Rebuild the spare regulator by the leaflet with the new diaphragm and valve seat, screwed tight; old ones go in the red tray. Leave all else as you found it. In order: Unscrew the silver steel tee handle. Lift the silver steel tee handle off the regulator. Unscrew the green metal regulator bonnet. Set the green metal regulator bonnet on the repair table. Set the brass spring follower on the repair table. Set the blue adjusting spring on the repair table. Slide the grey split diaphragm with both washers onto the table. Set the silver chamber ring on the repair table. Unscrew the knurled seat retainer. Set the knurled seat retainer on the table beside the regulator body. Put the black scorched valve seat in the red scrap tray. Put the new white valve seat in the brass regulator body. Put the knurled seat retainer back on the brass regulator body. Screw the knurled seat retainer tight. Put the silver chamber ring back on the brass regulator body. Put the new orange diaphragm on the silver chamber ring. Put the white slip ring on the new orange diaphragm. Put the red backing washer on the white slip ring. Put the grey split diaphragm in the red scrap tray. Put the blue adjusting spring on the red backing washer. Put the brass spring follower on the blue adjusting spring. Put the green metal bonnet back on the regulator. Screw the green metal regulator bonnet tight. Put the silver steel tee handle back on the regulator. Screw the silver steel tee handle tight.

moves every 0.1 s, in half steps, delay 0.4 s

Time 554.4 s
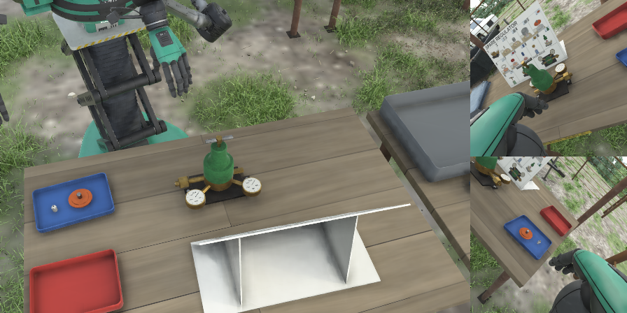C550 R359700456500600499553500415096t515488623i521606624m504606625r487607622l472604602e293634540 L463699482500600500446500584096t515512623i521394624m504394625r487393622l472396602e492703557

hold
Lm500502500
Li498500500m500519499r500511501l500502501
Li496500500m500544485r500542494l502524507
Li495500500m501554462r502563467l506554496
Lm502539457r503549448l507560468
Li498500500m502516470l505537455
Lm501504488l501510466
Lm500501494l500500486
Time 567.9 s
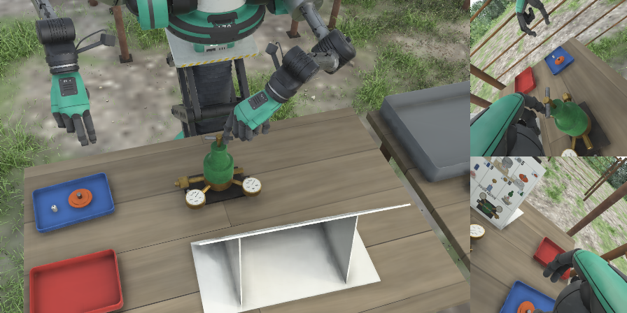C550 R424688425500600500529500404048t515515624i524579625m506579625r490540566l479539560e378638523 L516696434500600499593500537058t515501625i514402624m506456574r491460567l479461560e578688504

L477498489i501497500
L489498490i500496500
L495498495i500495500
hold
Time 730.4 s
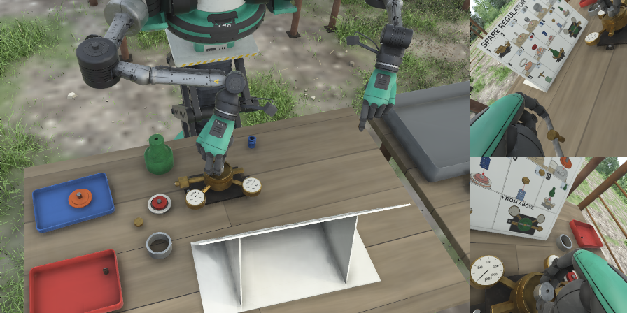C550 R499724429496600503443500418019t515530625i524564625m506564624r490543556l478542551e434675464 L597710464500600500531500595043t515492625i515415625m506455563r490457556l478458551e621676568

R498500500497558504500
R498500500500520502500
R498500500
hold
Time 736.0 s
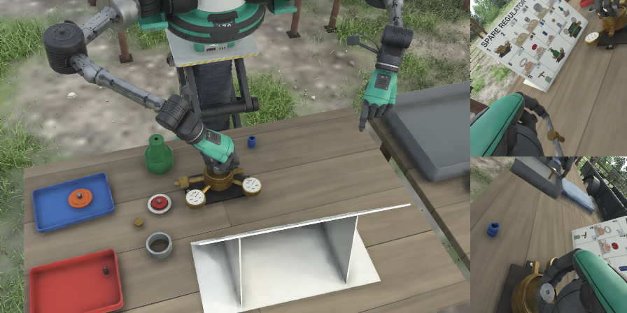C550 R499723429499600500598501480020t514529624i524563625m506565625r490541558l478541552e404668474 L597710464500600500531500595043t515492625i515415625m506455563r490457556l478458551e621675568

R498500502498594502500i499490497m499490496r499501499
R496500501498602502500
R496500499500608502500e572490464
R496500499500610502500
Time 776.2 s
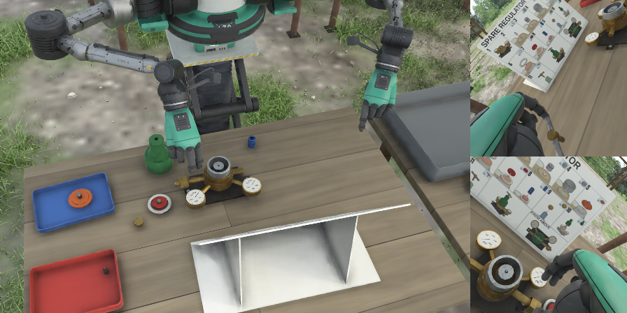C550 R475713425500600500533500406033t515521625i524568626m506568626r490540566l478539560e390667485 L597710464500600500531500595043t515492625i515415625m506455563r490457556l478458551e621676568

R381500483502494500500t500504500
R379500482502494500500t501500500i499500500m501500500r500500501
R382500481500492500500t500501500i499500500
R384512481500492500500
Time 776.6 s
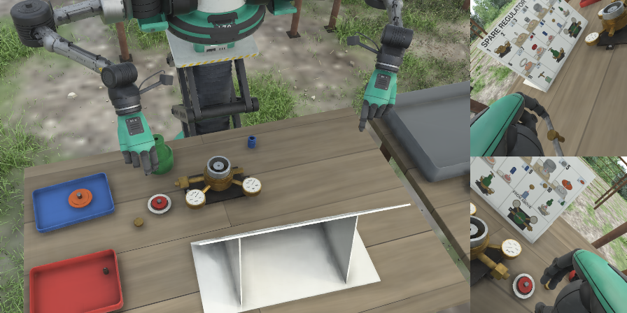C550 R450713421500600500538500408022t515527624i524563625m506564625r490540566l479539559e378670501 L597710464500600500531500595043t515492625i515415625m506455563r490457556l478458551e621676568

R389526482500492500500i501500500m499500500
R417554488
R451580493e497510510
R478576497e502510502
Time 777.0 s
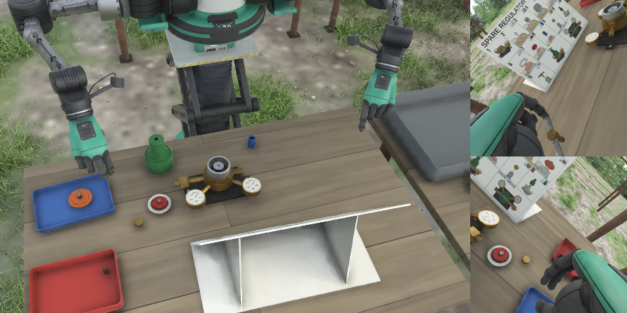C550 R424715417501600501543500410020t515529624i523564625m507564625r490540567l479539560e373671512 L597710464500600500531500595043t515492625i515415625m506455563r490457556l478458551e621676568

R494554499
R502526500
hold
hold
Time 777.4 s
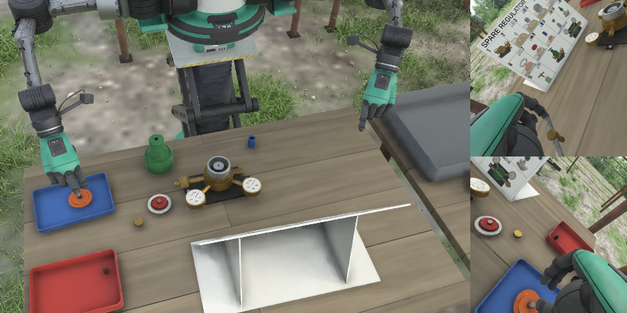C550 R411729415501600501545501411020t515529624i524564625m506564625r490540567l479539560e372672515 L597711464500600500531500595043t515492625i515415625m506455563r490457556l478458551e621677568

hold
R492512503
R485526504
R489532505
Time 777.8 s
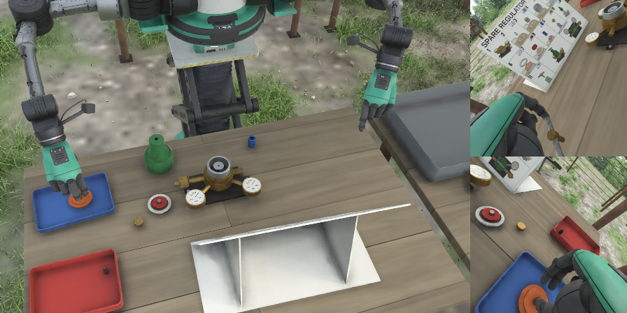C550 R411732415500600501545500411020t515529624i524564625m506564625r490540567l479539560e372672514 L597710464500600500531500595043t515492625i515415625m506455563r490457556l478458551e621677568

R495532503
R498520502
R500506500
hold
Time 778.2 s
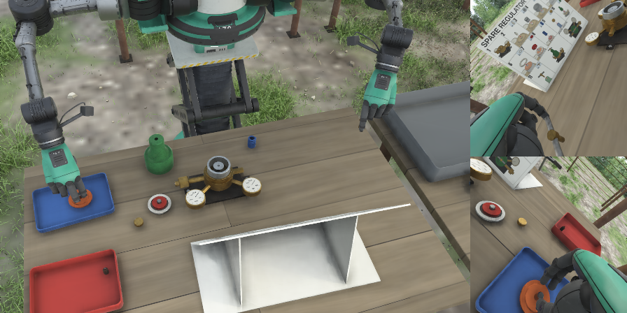C550 R409737416500600501545500411020t515529624i524564625m506564625r490540567l479539560e372672515 L597710464500600500531500595043t515492625i515415625m506455563r490457556l478458551e621677568

hold
Rt500504500i500495500m500496500
hold
Rt500504500i500495500m500496500
Rt500504500i500495500m500496500
Rt500504500i500495500m500496500
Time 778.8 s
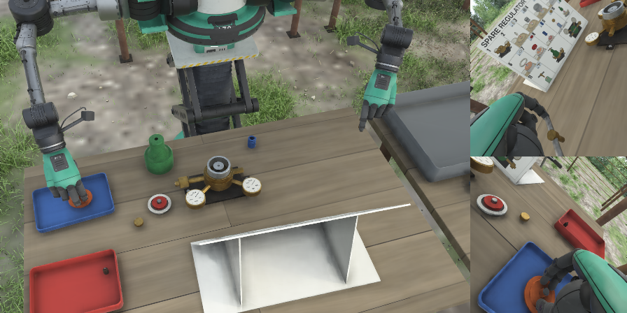C550 R409740416500600501545500411020t515529624i524564625m506564625r490540567l479539560e372673514 L597710464500600500531500595043t515492625i515415625m506455563r490457556l478458551e621677568

Rt500504500i500494500m500495500
Rt500504500i499497500m500495500
Rt500501500m501500500
Rt500505498i499496498m500499499r500500499l500500499
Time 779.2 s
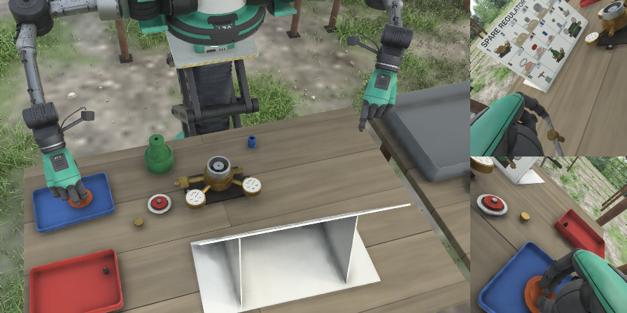C550 R409739416500600501545500411008t515535624i524557626m506558625r490540567l479539560e372673514 L597710464500600500531500595043t515492625i515415625m506455563r490457556l478458551e621677568

Rt501510497i499494498m500497498r500500497l500500498
Rt501512495i498493497m500495497l501500497
Rt501512496r500500497
Rm499494498r500500497l501501497
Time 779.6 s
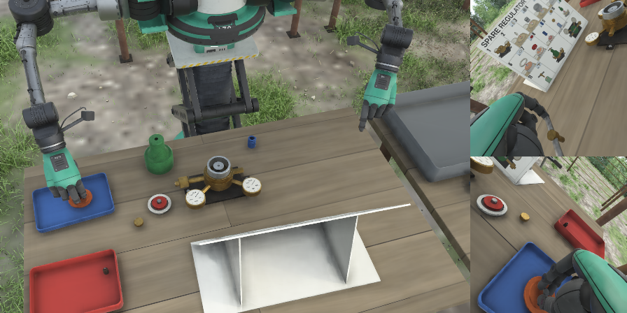C550 R409739416500600501545500411005t515535625i524555626m506556626r490540567l479539560e372673514 L597710464500600500531500595043t515492625i515415625m506455563r490457556l478458551e621677568

Rr500500497
Rr500500497l500500498
Rr500500497l500500498
hold
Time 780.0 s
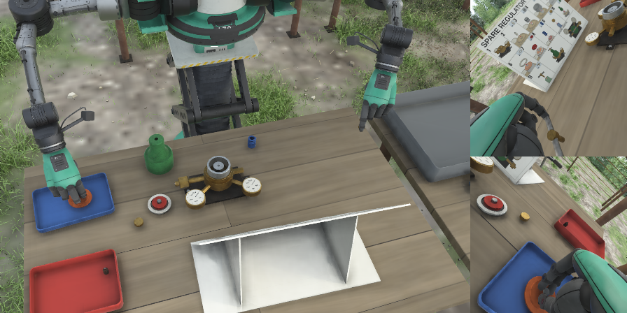C550 R409740416500600501545500411003t515537624i524554626m507556625r490540563l479539557e372673514 L597710464500600500531500595043t515492625i515415625m506455563r490457556l478458551e621677568

R500488500r500501497l500501498
R500468500
R500438500
R502408502r499501499l500501499
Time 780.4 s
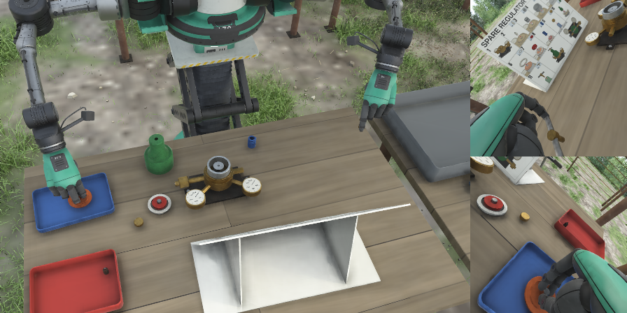C550 R409739416500600501545500411002t515537624i523554625m505555625r490540559l479540554e372673514 L597710464500600500531500595043t515492625i515415625m506455563r490457556l478458551e621677568

R518394505
R546396507
R577422511500504500500i499494498r500502499l500501499
R605458515500506502500
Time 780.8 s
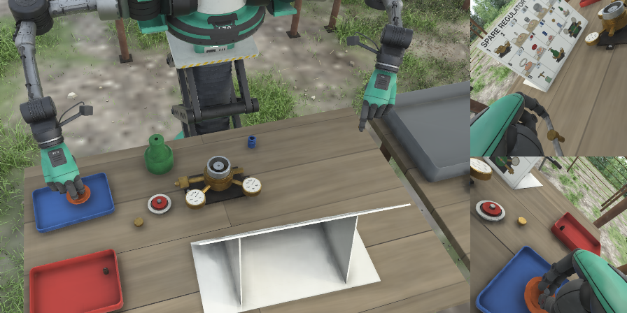C550 R409730416500600500545500411002t515537624i523554625m505555625r490541557l479540552e372672516 L597710464500600500531500595043t515492625i515415625m506455563r490457556l478458551e621677568

R621484518500508502500
R626496520500508500500
R626500520500506498500
R624500520500506498500
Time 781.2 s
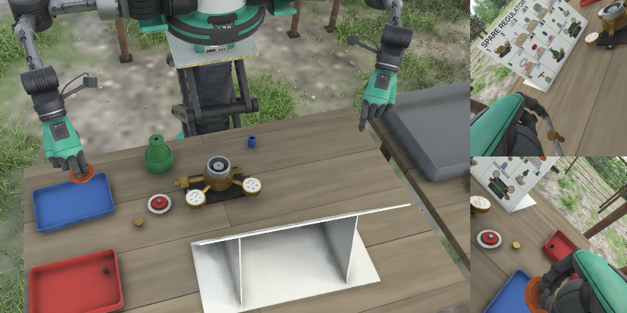C550 R421711418500600500543500410002t515537624i524554626m505555625r490542556l478542551e373671513 L597710464500600500531500595043t515492625i515415625m506455563r490457556l478458551e621677568

R624500520500508500500e543490423
R626500520500508500500e556486419
R625498518498506500500
R626500520500506500500
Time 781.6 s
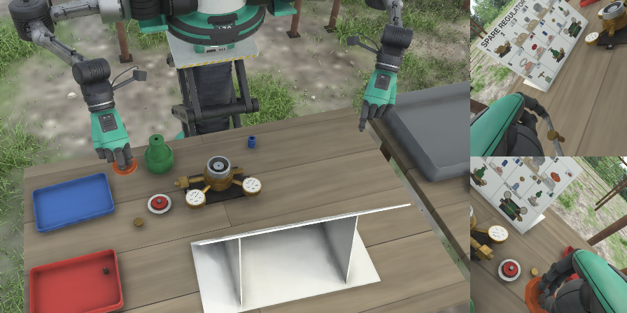C550 R448710422500600500538500408002t515537624i524554626m505555625r490543556l478542551e378671500 L597710464500600500531500595043t515492625i515415625m506455563r490457556l478458551e621677568

R622502520500508500500
R617498517498508500500t502509497e591492430
R591508513t502510497m500495497e574494450
R551524509500502500500t502509497i499495498e542504474
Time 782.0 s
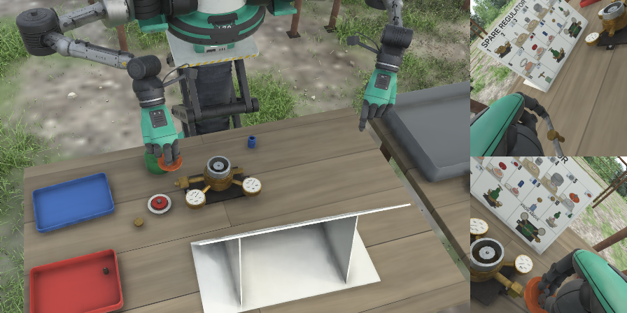C550 R476710426500600500533500406002t515537624i524554626m505555625r490543556l478542551e392669483 L597710464500600500531500595043t515492625i515415625m506455563r490457556l478458551e621676568

R520526505t502510497i499494498
R502514502
Rt501510497
hold
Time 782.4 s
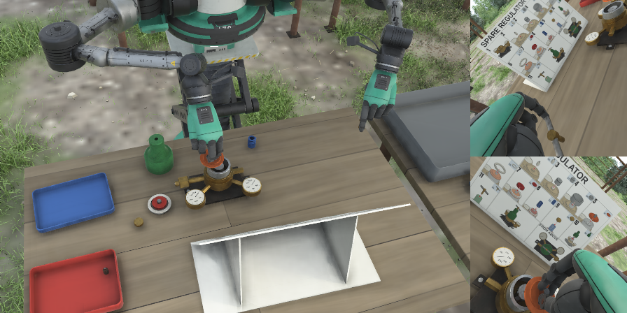C550 R498712429499600499529500404002t515537624i524554626m505555625r490543556l478542551e408669471 L597711464500600500531500595043t515492625i515415625m506455563r490457556l478458551e621677567

hold
R502500500
R502502502
R500506502
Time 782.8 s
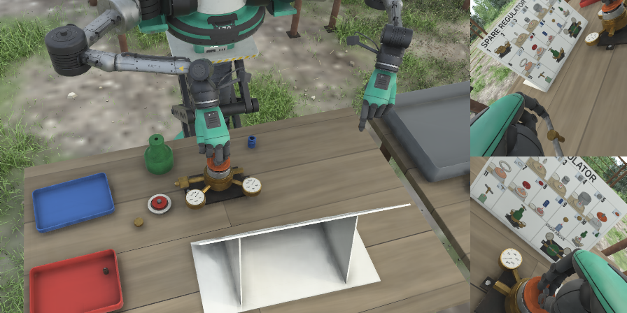C550 R499715429499600500529500404002t515537624i525554626m506554625r490543556l478542551e408670471 L597710464500600500531500595043t515492625i515415625m506455563r490457556l478458551e621677568

R500508500
R498506498
R498502498
R496502497
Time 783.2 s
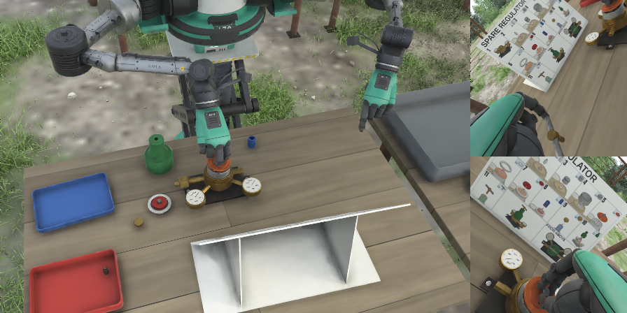C550 R499715429499600500529500404002t515537624i525554626m506554625r490543556l478542551e408670471 L597711464500600500531500595043t515492625i515415625m506455563r490457556l478458551e621677568

R497502495
hold
R500502500
R500504502
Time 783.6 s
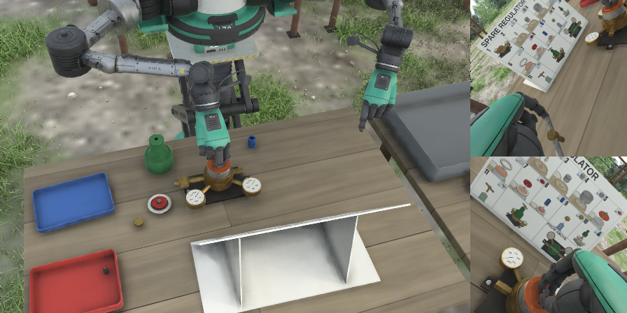C550 R499717429500600500529500404002t515537624i525554626m506554625r490543556l478542551e408670471 L597711464500600500531500595043t515492625i515415625m506455563r490457556l478458551e621677568

R502504502
R500504502
Rt502511497i498494498
hold
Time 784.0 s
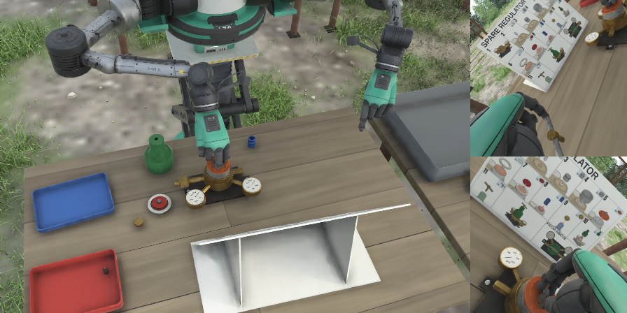C550 R499717429500600500529500404002t515537624i525553626m506554624r490543556l478542551e408671471 L597710464500600500531500595043t515492625i515415625m506455563r490457556l478458551e621677568

hold
R500500500
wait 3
R500500500
hold
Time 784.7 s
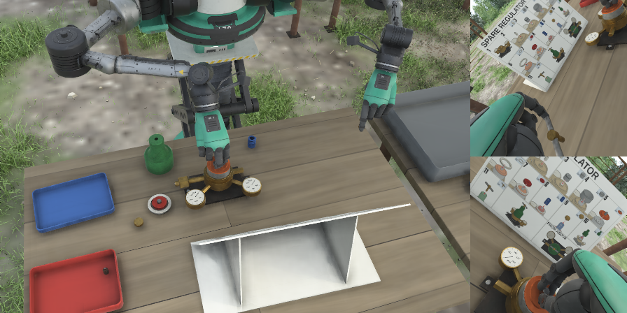C550 R499717429500600499529500404002t515537624i524554626m506555625r490543556l478542551e408671471 L597710464500600500531500595043t515492625i515415625m506455563r490457556l478458551e621677568

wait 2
Rt502508498i498495499m500497499
Rt501502500i500499500m500499500
Rt500499500i500501500m500501500
Rt500499500
Rt500498499i500502499m500502499
Rt500498500i500503500m500503500
Rt500494500i500509500m500507501r500499502l500499501
Rt500496500i499509500m500507501r500498504l500498504
Ri499509499m501504500r500499503l501497504
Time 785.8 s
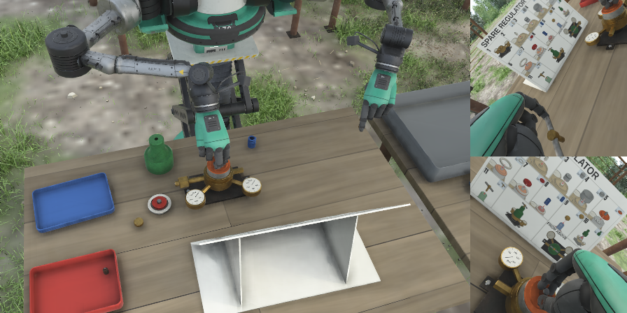C550 R499717429500600500529500404005t515535624i525555626m505556625r490543556l478542551e408671471 L597710464500600500531500595043t515492625i515415625m506455563r490457556l478458551e621677568

Ri499502500m501501500r500499506l501499505
Ri500499500
Ri500497500r500500504l500500503
Rr500500502
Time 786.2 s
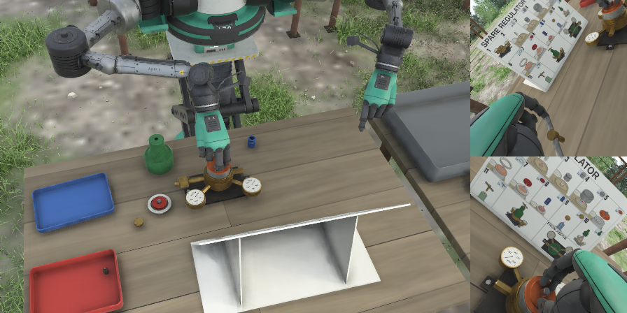C550 R499717429499600500529500404018t515531624i524564625m506563625r490541559l478540554e408671471 L597710464500600500531500595043t515492625i515415625m506455563r490457556l478458551e621677568

Rr500500502l500500502
hold
R500496500t500496500i500504500m500504500r500499501l501500501
R500482502t500491500i500510500m500509500
R492472499t500486500i500514500m500514500
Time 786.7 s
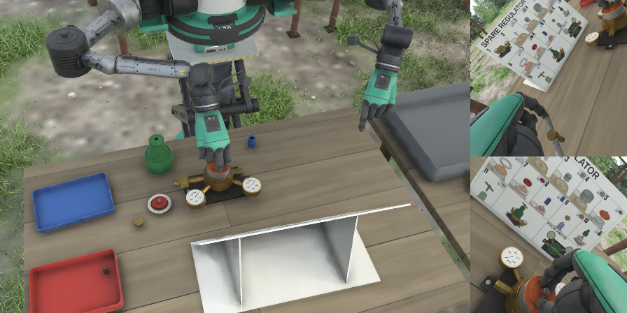C550 R499717429499600500529500404017t515531624i524563625m506563625r490541565l478539559e408671471 L597710464500600500531500595043t515492625i515415625m506455563r490457556l478458551e621677568

R464472485t500483500i500516500m500516500
R434478468t500483500i500516500m500516500
R411488459
R399498455
R398502453e445500547
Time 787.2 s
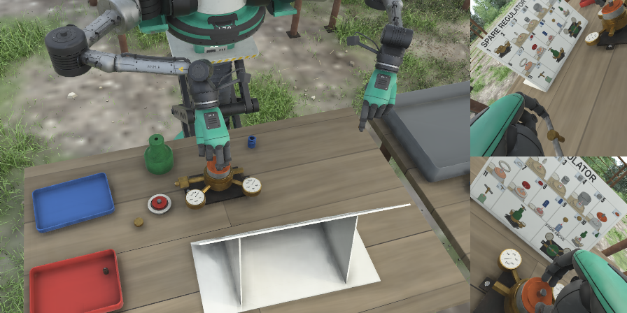C550 R498714428499600500529500404040t515519624i524575625m507575625r490540566l479539559e406670473 L597711464500600500531500595043t515492625i515415625m506455563r490457556l478458551e621677568

R401512455e451498545
R415540461
R434568470
R462584480
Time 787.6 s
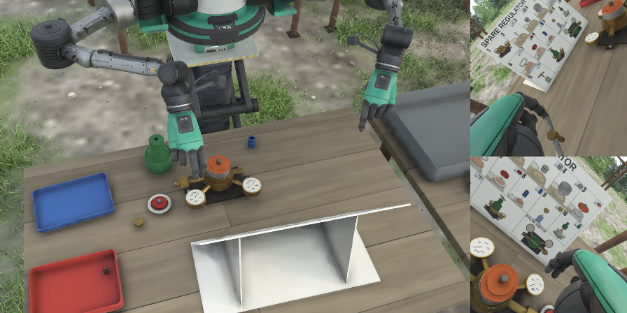C550 R478712419500600500529500404067t515505624i524588625m507588625r490540566l479539559e393670482 L597710464500600500531500595043t515492625i515415625m506455563r490457556l478458551e621677568

R485588492
R498570500
R500544502
R500522502
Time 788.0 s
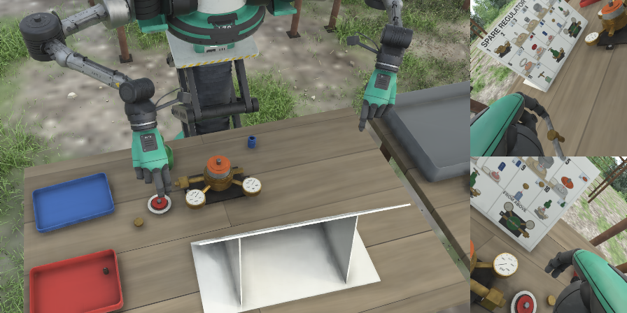C550 R462722412500600500529500404068t515505624i524588625m507588625r490540566l479539559e387673488 L597711464500600500531500595043t515492625i515415625m506455563r490457556l478458551e621677568

hold
hold
hold
hold
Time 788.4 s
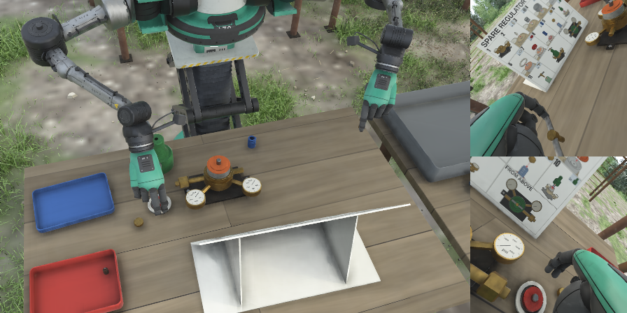C550 R461735411499600500529500404068t515505624i524588625m507588625r490540566l479539559e387676488 L597710464500600500531500595043t515492625i515415625m506455563r490457556l478458551e621677568

hold
hold
R500496500
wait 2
R500502502
R500516502
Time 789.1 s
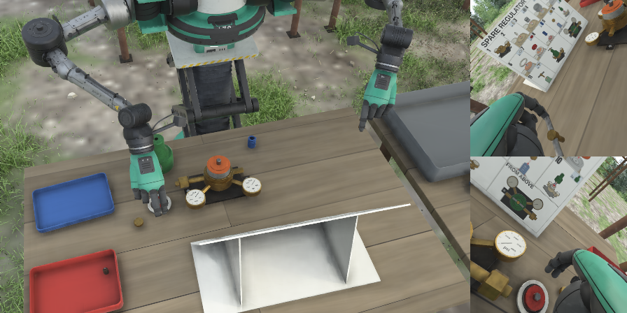C550 R461735411499600500529500404068t515505624i524588625m507588625r490540566l479539559e387676488 L597710464500600500531500595043t515492625i515415625m506455563r490457556l478458551e621677568

R500530502
R502536502
R502534502
R502520502
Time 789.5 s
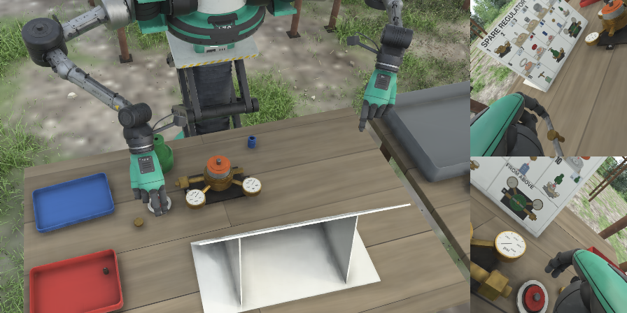C550 R461737411499600500529500404068t515505624i524588625m507588625r490540566l479539559e388676488 L597710464500600500531500595043t515492625i515415625m506455563r490457556l478458551e621677568

R502506502
hold
hold
Rt500504500i500497500m500497500
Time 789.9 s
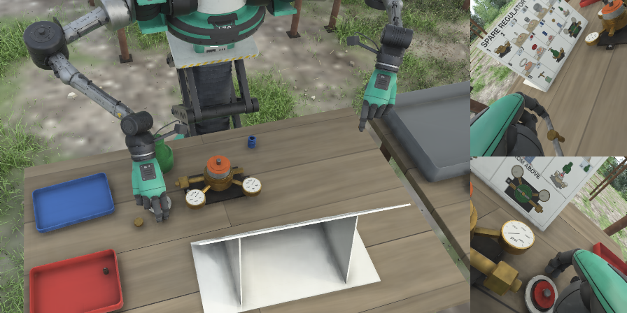C550 R461743411499600499529500404068t515505624i524588625m506588625r490540566l479539559e388678487 L597711464500600500531500595043t515492625i515415625m506455563r490457556l478458551e621677568

Rt500506500i500495500m500495500
Ri500495500
Rt500505500i500495500m500495500
Rt501500500i500495500m500495500
Ri500495500m500495500
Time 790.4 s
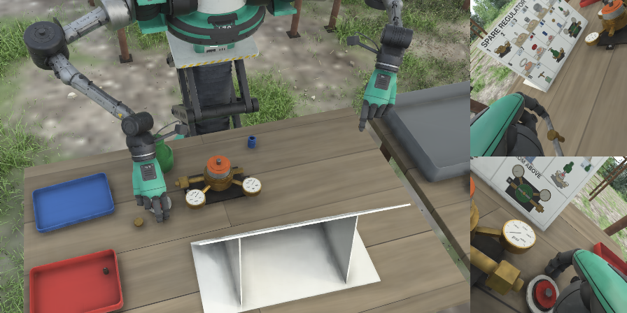C550 R461743412499600499529499404063t515508624i524585625m506586625r490540566l479539559e388678487 L597710464500600500531500595043t515492625i515415625m506455563r490457556l478458551e621677568

Ri500495500m500495500
Ri500501500m500495500
Ri500501500m500495500
Rt500504500i500499500m500499500
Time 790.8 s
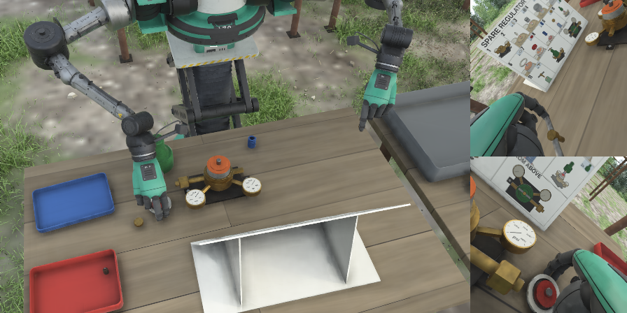C550 R461743412499600499529500404057t515508624i524580625m506581625r490540566l479539559e388678487 L597710464500600500531500595043t515492625i515415625m506455563r490457556l478458551e621677568

Rt500509500i500496500m500498500r500501498l500500499
Rt500511500i500495500m500497499r500500497l500500497
Rt500509500m500496499r500500497
Rt500510499i499494499m500495499r500500497l501500497
Rr500500497
Rr500500497l501501498
